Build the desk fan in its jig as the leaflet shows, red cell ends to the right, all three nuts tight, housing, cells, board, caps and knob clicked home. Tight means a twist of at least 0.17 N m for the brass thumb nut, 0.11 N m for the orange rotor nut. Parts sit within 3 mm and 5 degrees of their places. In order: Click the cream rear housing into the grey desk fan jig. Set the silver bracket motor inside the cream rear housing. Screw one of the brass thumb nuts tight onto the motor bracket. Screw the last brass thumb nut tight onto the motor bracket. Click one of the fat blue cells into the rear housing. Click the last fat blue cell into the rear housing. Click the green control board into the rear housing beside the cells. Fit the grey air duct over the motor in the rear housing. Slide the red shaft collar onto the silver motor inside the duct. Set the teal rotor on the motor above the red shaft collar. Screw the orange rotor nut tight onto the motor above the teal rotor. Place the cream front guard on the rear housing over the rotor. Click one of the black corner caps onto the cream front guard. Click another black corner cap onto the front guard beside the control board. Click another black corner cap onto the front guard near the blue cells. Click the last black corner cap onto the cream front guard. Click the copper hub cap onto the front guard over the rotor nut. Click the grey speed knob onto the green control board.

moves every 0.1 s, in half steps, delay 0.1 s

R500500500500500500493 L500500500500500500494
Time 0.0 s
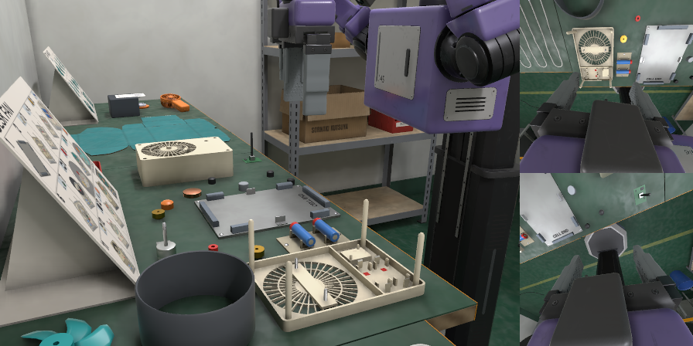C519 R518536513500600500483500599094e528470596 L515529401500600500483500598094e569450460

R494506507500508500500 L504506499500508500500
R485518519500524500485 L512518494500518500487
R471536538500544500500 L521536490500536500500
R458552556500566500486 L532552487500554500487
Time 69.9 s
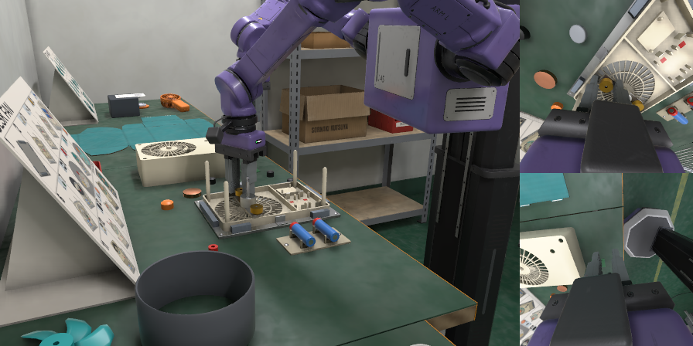C519 R494565544500600500591500542022e530486616 L490586465500600500589500455031e543479425

L500498500500354500500
L500498500500356500500
L500500498500356498500
L500500500500356498500
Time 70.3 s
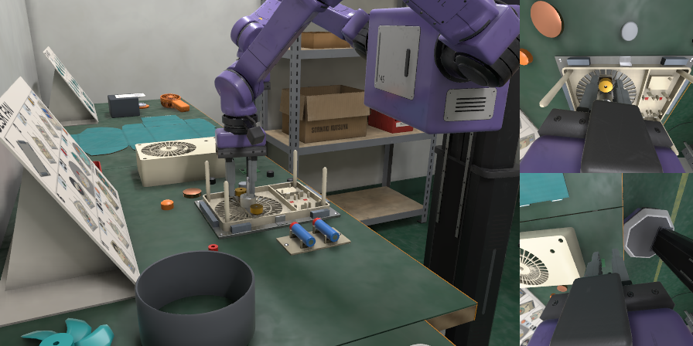C519 R494565544500600500591500542022e530486616 L490585465500600500592500539031e543473436

L500500500500354500500
L500498500498354500500
L500500500500354500500
L500500500500356500500
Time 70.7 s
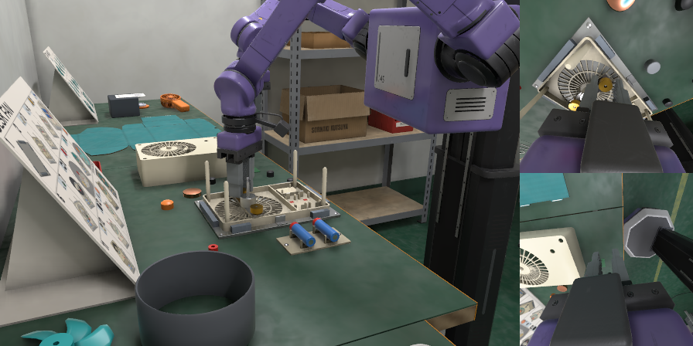C519 R494565545500600500591500542022e530486616 L490585465500600500529500596031e544469448

L498500500500356500500
L500500500500358500500
L500498500500394500500
L500498500500442500495
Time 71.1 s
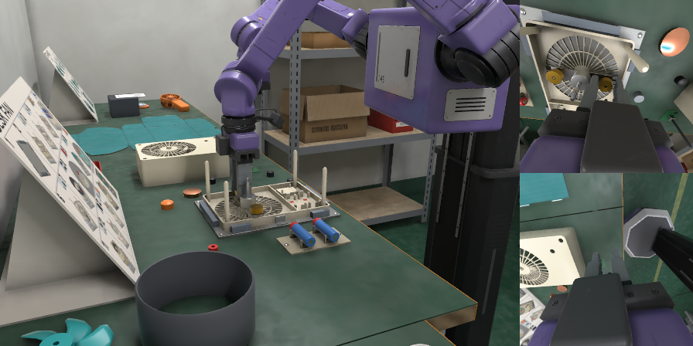C519 R494565545500600500591500542022e530486616 L490585465500600500449500586031e546468459

L500500498
L500502498500496500495
L500502500500500500495
hold
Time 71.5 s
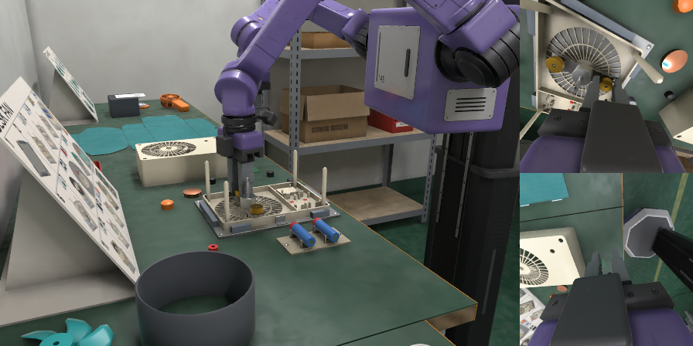C519 R494565544500600500591500542022e530486616 L490585465500600500442500581024e546468460

hold
L500500500500504500500
L500500500500538500495
L500500500500584500500e494500455
L500500500500622500504
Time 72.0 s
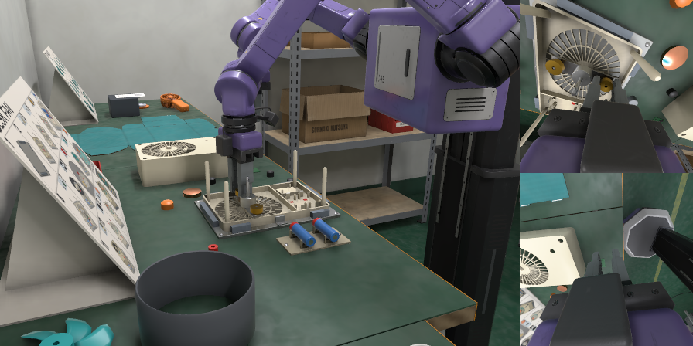C519 R494565545500600500591500542022e530486616 L490585465500600500459500591024e546468457

L500500500500638500500
L500500500500642498500
L500500500500640498500
L500500500500640500500
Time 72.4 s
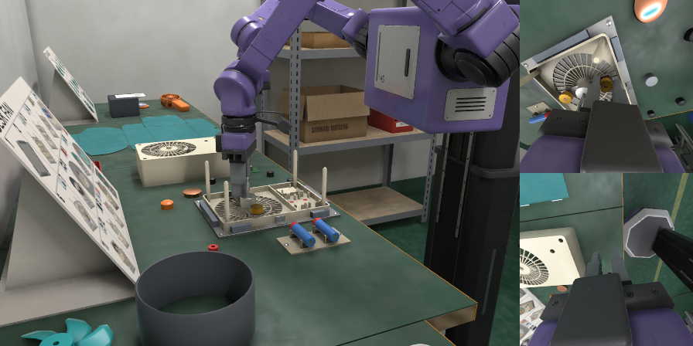C519 R494565545500600500591500542022e530486616 L490585465500600500540500592024e544470446

L500500500502640500500
L500500500502642500500
L500500500500642500500
L500500500500640500500
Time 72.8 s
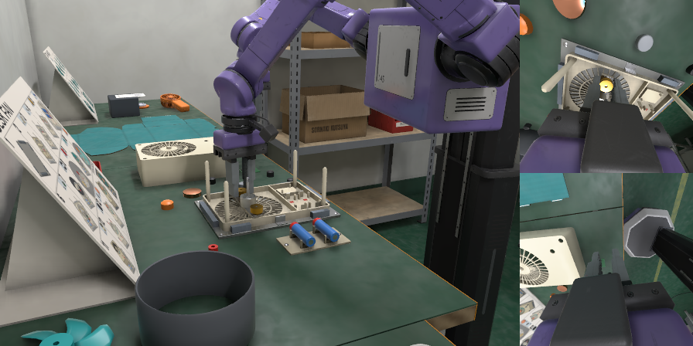C519 R494565545500600500591500542022e530486616 L490585465500600500595500530024e543473435

L500500500500640500500e497538434
L500500500500640500500
L500500500500642500500
L500500500502640498500
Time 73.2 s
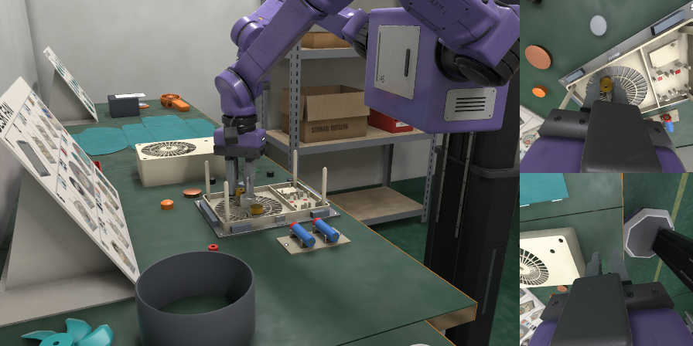C519 R494565545500600500591500542022e530486616 L490586465500600499591500458024e543478427

L500500500500640498500
L500500500500640498500e501546453
L500500500500642500500
L500500500502642500500
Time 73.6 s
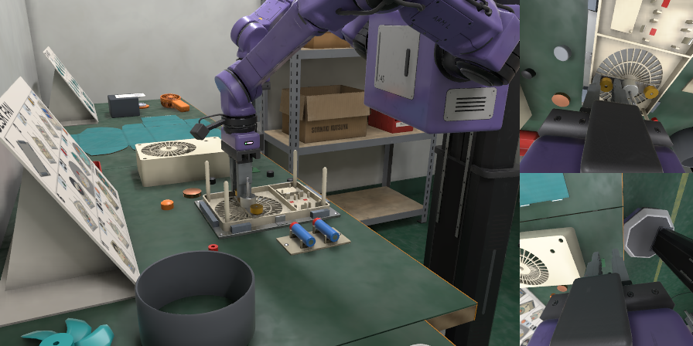C519 R494565544500600500591500542022e530486616 L490586465500600500519500402024e543487416

L500500500502642500500
L500500500500640500500e503544470
L500500500500638500500
L500500500500602500500
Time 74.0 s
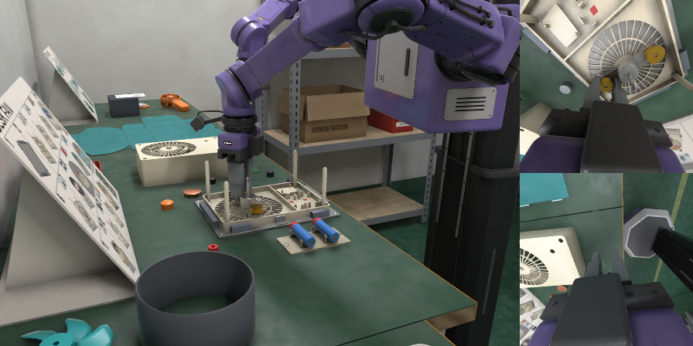C519 R494565545500600500591500542022e530486616 L490586465500600500439500421024e543495411

L500500500500558500500
hold
hold
hold
